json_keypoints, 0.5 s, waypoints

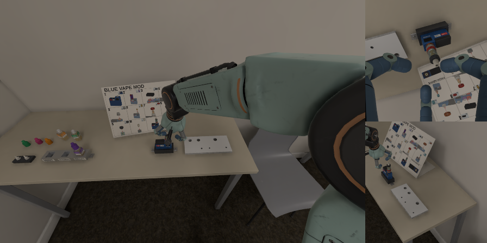R 455 239 1056, 31 14 -94, 62 72 31, 45, tips 0 -31 133, 27 15 133, -26 15 133. Camera 57 207 1498, 73 -3 -69, -4 -100 0
{"arm": {"points": [418.7, 222.4, 1168.6, 435.2, 215.8, 1045.5, 475.8, 262.8, 1065.7], "thumb": [0.0, -31.1, 132.8], "index": [26.5, 15.0, 132.9], "middle": [-26.5, 15.1, 133.0]}}

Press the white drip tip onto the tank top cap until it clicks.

{"arm": {"points": [362.5, 194.6, 1166.7, 401.2, 192.4, 1048.5, 428.0, 246.1, 1074.3], "thumb": [0.0, -30.6, 133.6], "index": [26.0, 15.2, 132.7], "middle": [-26.3, 15.0, 133.1]}}
